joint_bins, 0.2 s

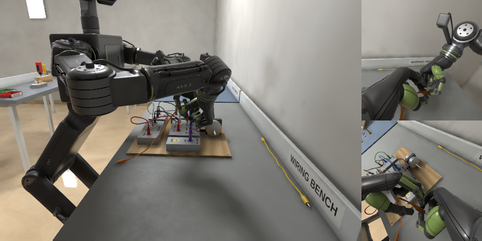R joints 76 57 -74 93 115 -86 23, 399 -206 166, -75 27 -61, 65 50 -57, 0, tips 18 35 106, 20 56 108, 6 45 63, -10 43 56, -22 42 51. L joints 80 8 -90 115 26 -73 131, 403 -188 194, 5 -70 -71, -100 -4 -4, 22, tips 15 -29 124, 24 -65 125, 6 -65 126, -10 -40 67, -21 -39 60. Torso joints 415. Base. Camera 429 -902 407, -6 94 -33, 100 7 0

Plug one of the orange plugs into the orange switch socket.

128 129 128 129 129 128 132 0 128 128 128 128 128 128 128 128 128 128 128 128 128 128 128 128 128 128 128 128 128 128 58 128 128 128 128 128 128 128 128 128 128 128 128 128 128 128 128 128 128 128
